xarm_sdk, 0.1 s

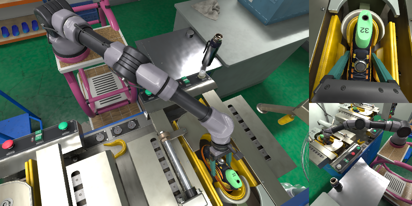R 1042 340 73, 58 0 -82, 1 -100 0, 69. Camera 995 -2 835, -42 24 -88, 41 91 5
arm.set_servo_cartesian([1042.1, 339.7, 73.3, 179.8, -35.1, 0.8])
arm.set_gripper_position(729)

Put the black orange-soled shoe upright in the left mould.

arm.set_servo_cartesian([1042.2, 339.6, 61.6, 179.9, -35.3, 0.7])
arm.set_gripper_position(623)
